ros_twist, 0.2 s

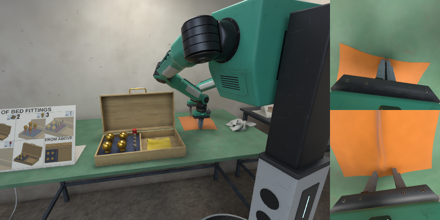R 752 -187 30, 1 -2 -100, 29 96 -1, 41. L 525 -97 14, 1 0 -100, 29 96 1, 3. Base. Camera -381 568 494, 88 -38 -30, -40 -92 -2

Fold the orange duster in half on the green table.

right_twist: {linear: {x: -0.002, y: 0.001, z: -0.033}, angular: {x: 0.00, y: 0.00, z: 0.00}}
right_gripper: {position: 0.041}
left_twist: {linear: {x: 0.000, y: 0.000, z: 0.000}, angular: {x: 0.00, y: 0.00, z: 0.00}}
left_gripper: {position: 0.006}
cmd_vel: {linear: {x: 0.000, y: 0.000}, angular: {z: 0.00}}
